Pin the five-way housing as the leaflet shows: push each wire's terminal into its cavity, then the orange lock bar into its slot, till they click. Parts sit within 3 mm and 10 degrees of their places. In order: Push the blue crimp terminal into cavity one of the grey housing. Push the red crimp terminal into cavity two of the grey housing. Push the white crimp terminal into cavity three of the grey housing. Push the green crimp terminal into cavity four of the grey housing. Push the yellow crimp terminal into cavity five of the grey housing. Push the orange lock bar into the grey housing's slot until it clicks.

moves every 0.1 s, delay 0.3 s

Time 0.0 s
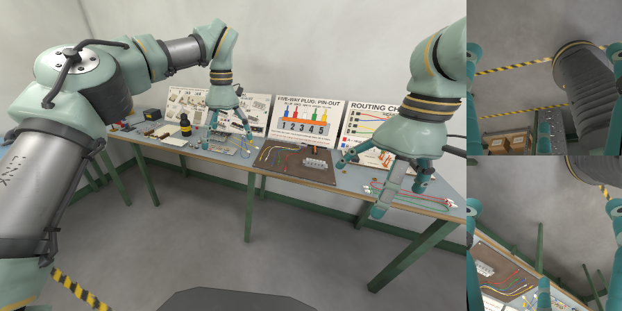C532 R581562315500600500400500509142t500418647i571541647m429541647e629516265 L497558368500600500600500491142t500582647i571459647m429459647e451514316

R499499499 L499499498
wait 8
R498499499t500501500i499500500m501500500
R496504500498499501500t500509500i492496500m508496500e497499505
R493510501494498503500t500512500i490494500m510494500e493494506
R492516503492497504500t500511500i491494500m509494500e486483504 L498499499
R493514503493497504500t500508499i491495499m509495499e486483503
R496509502t500506500i491495500m509495500e490488502
Rt500505500i491495500m509495500
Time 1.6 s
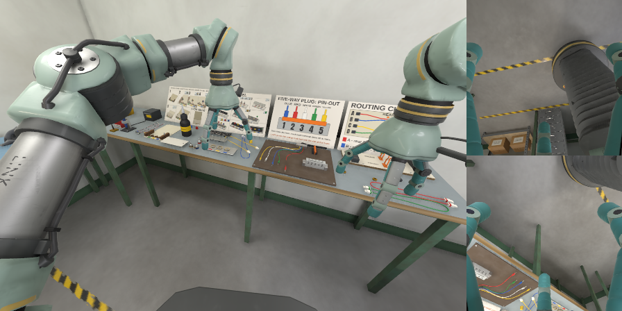C532 R580565315498600496400498508127t500428647i562536647m438536647e629515266 L497558368500600500600500491142t500582647i571459647m429459647e451514316

R499500499t500506500i490494500m510494500
Rt500507500i490494500m510494500
Rt500508500i490494500m510494500
Rt500508500i490494498m510494498
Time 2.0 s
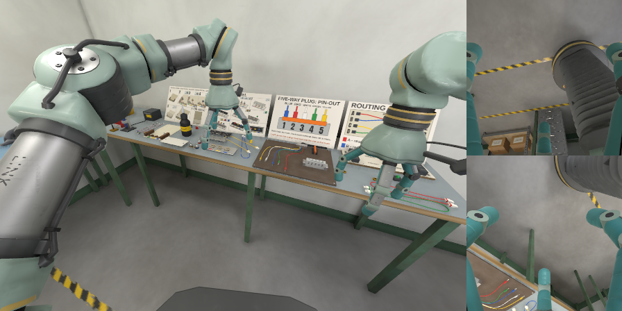C532 R579568316495600491400496506106t500436647i551530647m449530647e626511266 L497558368500600500600500491142t500582647i571459647m429459647e451514316

Rt500508500i490494494m510494494
Rt500508500i490494490m510494490
R499498498t500508500i489494488m511494488
R499497498t500512494i490495492m510495492
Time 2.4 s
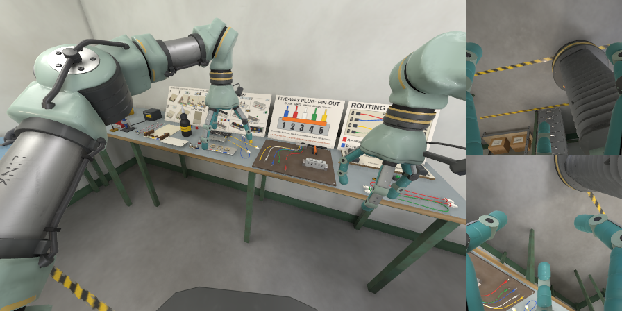C532 R578568316495600492400496506080t500446647i539522646m461522646e626511266 L497558368500600500600500491142t500582647i571459647m429459647e451514316

Rt500512490i491495496m509495496
Rt500512488i492495499m508495499
Rt500511491i495497499m505497499
Rt500509495i495497499m505497499
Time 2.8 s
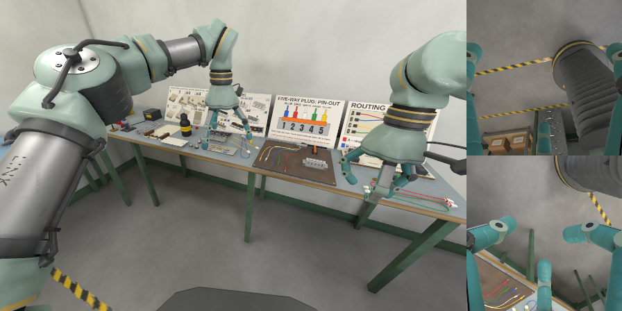C532 R579568316495600492400496506051t500459644i526515634m474515634e626511266 L497558368500600500600500491142t500582647i571459647m429459647e451514316

Rt500507498i496497499m504497499
Rt500505500
Rt500504500i498499500m502499500
Rt500507500
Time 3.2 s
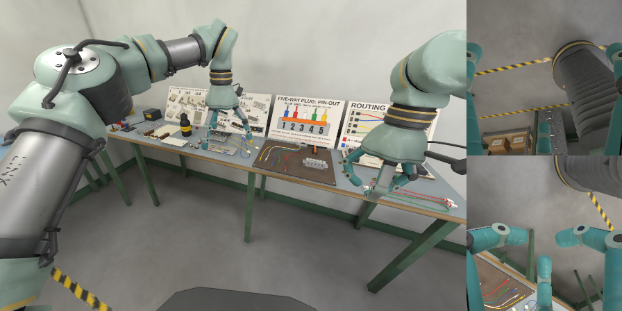C532 R579567316495600492400496506031t500473633i519511633m481511633e626510266 L497558368500600500600500491142t500582647i571459647m429459647e451514316

Rt500504498i497498498m503498498
Rt500501500i499500500m501500500
Rt500501499i497498499m503498499
R499500500501501500500t500505498i493496496m507496496
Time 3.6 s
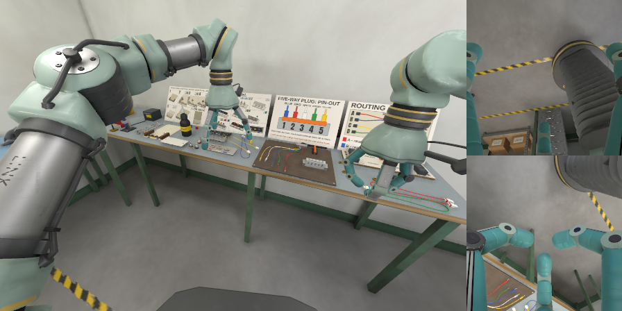C532 R579567316495600492400496506022t500479633i516509632m484509632e626510266 L497558368500600500600500491142t500582647i571459647m429459647e451514316

R499501502502501500500t500501500i500500501m500500501
R499504505503502500500i503502502m497502502
R499506507503503500500t500499502
R499508510504503500500t500500501
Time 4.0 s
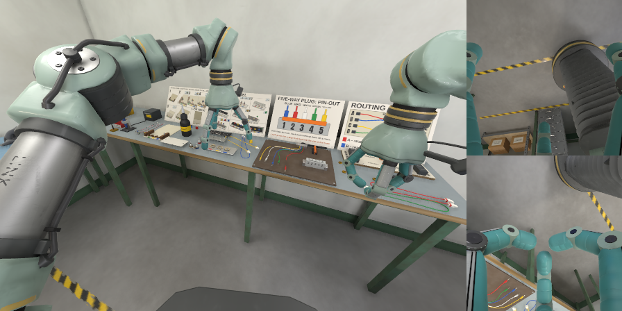C532 R579568316495600492400496506013t500483631i511506630m489506630e626510266 L497558368500600500600500491142t500582647i571459647m429459647e451514316

R499510512505504500500
R500512515507504500500e502507506
R500514518508505501500e502508505
R500515521510505501500e502509506
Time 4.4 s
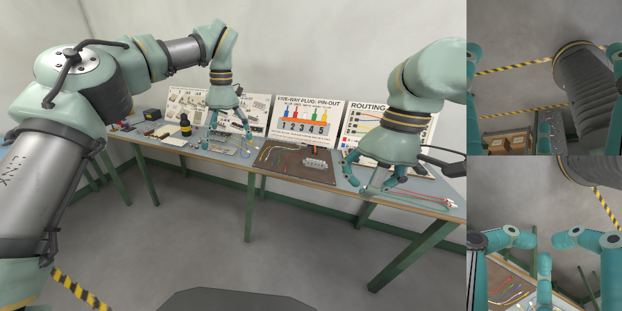C532 R579570319495600496401495509020t500482632i515509632m485509632e626512266 L497558368500600500600500491142t500582647i571459647m429459647e451514316

R500517523511505501500e503511507
R500518525512505501500e503512508
R499519527513505502500e504513508
R498520529514504503500e504515508
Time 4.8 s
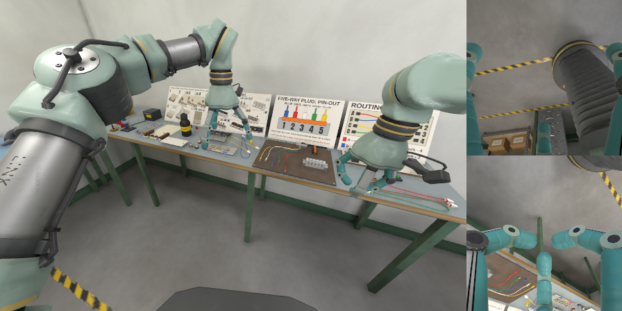C532 R579575325494600504401494514020t500482632i515509633m485509633e627514268 L497558368500600500600500491142t500582647i571459647m429459647e451514316

R497519531515503503500e505516508
R496519532516503504500e505518508
R495518533518502504500e505518508
R493518533519500505500e506519507
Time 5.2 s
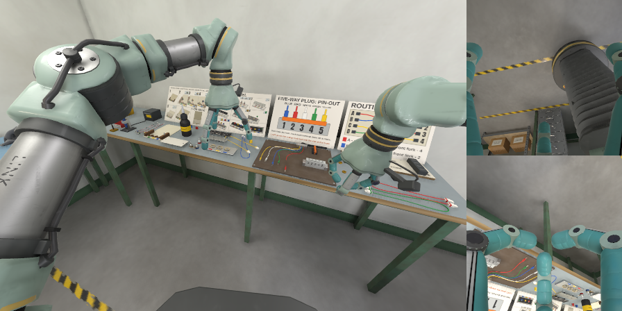C532 R579581335493598519402489518020t500482632i515509633m485509633e628518269 L497558368500600500600500491142t500582647i571459647m429459647e451514316

R491516533520498506500e506520507
R488514532520497507500e506521507
R485512530521495508500e506522506
R481510528521494509500e506522506
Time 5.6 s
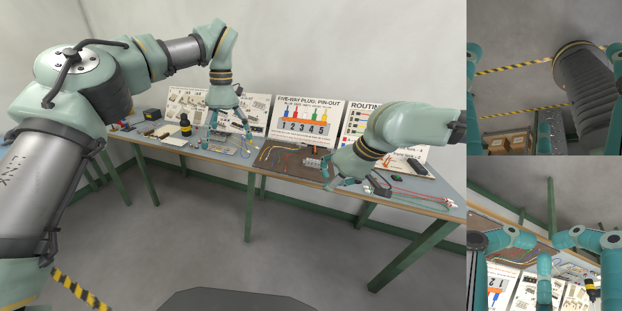C532 R577588347488591539403480516020t500482632i515509633m484509633e630525272 L497558368500600500600500491142t500582647i571459647m429459647e451514316

R478507525521492511500e506522505
R474504522521490512500e505522506
R470500519521489514500e504522506
R466496515520488517500e502520507
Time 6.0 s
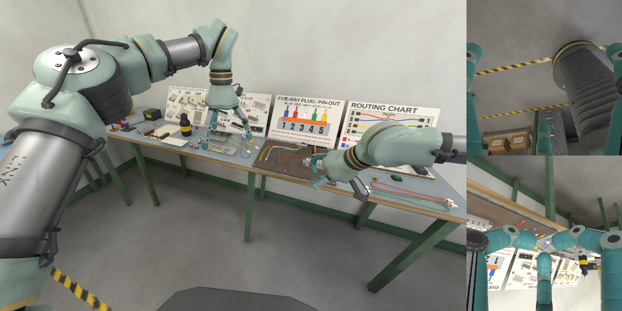C532 R573592357479581555405470507020t500482632i515509633m484509633e632529273 L497558368500600500600500491142t500582647i571459647m429459647e451514316

R463491512518487519500e502520507
R461488508516485521500e500517508
R461485504513484523500e498517510
R461484498509483524500e497513510
